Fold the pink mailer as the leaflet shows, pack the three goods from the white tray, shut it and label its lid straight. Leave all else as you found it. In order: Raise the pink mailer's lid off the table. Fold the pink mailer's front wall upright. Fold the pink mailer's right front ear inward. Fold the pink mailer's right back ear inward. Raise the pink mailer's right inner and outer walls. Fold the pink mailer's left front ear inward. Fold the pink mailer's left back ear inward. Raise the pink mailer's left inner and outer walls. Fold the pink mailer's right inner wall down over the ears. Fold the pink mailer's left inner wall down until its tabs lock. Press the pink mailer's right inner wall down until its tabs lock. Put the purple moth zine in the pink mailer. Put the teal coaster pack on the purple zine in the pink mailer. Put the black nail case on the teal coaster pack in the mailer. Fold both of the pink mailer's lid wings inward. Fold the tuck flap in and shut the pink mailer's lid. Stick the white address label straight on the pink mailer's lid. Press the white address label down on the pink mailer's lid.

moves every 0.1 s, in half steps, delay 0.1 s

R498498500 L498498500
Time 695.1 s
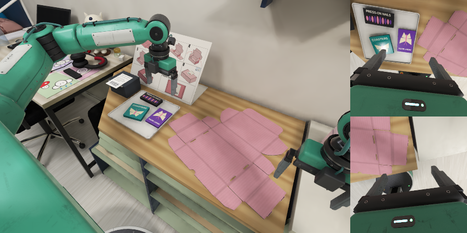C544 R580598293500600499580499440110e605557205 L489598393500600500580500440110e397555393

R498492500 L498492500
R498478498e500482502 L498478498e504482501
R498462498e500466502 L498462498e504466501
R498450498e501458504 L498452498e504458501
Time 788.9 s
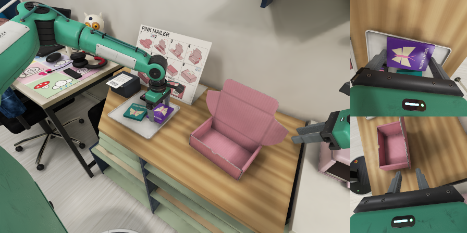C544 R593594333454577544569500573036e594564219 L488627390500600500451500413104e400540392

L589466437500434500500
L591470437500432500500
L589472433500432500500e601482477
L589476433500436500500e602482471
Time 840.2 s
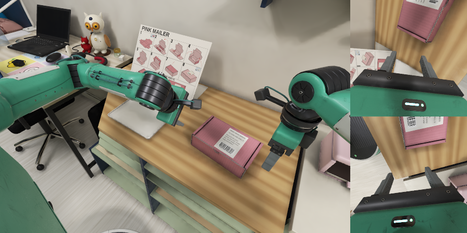C544 R568595315500600500566500575080e594547226 L513604362541579545461560431060e415579388

R498498500
hold
hold
hold
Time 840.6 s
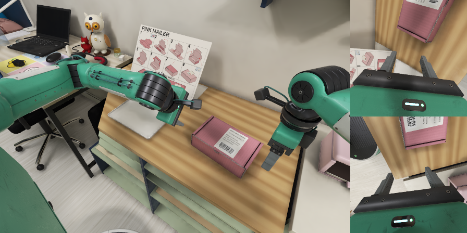C544 R568595315500600500566500575080e594547226 L513604362541579545461560431060e415579388

hold
hold
hold
hold
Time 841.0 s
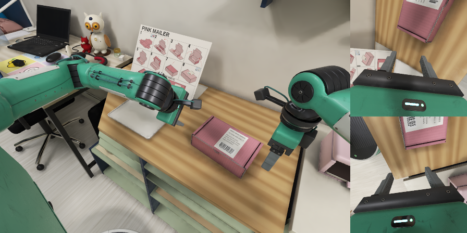C544 R568595315500600500566500575080e594547226 L513604362541579545461560431060e415579388

done
